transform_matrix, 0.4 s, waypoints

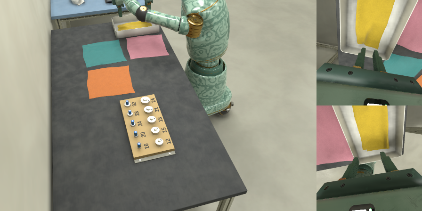R 453 -43 145, 0 0 -100, 34 -94 0, 60. L 640 -2 130, -1 0 -100, -33 94 0, 22. Base. Camera 251 1759 1078, 5 -69 -72, -100 -7 0
right matrix: 0.941 0.337 0.003 0.453 0.337 -0.941 0.001 -0.043 0.004 0.000 -1.000 0.145; gripper: 0.060
left matrix: -0.943 -0.334 -0.009 0.640 -0.334 0.943 -0.002 -0.002 0.009 0.001 -1.000 0.130; gripper: 0.022
base: 0.000 0.000 0.000

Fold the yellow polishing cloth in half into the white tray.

right matrix: 0.941 0.337 0.003 0.453 0.337 -0.941 0.002 -0.043 0.004 0.000 -1.000 0.145
left matrix: -0.943 -0.333 -0.005 0.659 -0.333 0.943 -0.002 -0.046 0.006 0.000 -1.000 0.080
